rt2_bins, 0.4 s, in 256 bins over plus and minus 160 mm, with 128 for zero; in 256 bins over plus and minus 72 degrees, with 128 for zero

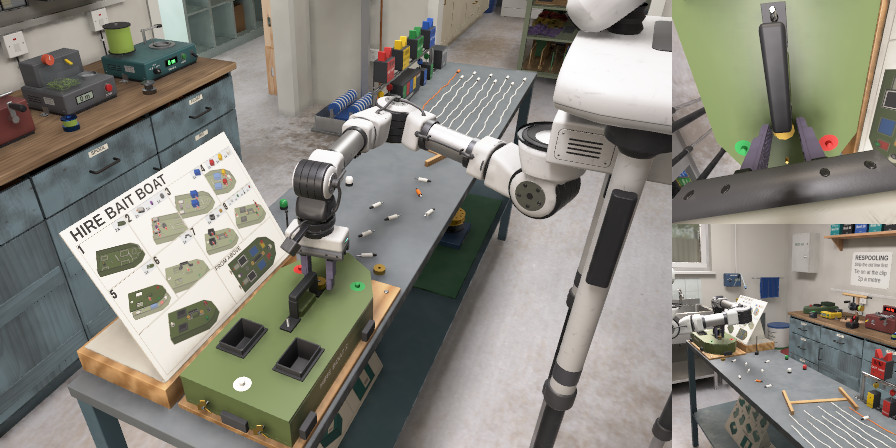R 591 280 99, 0 0 -100, 99 15 0, 35. Base. Camera 163 1028 790, 39 -74 -55, -89 -45 -2

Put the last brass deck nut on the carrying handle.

0 124 115 150 128 128 126 174 128 128 128
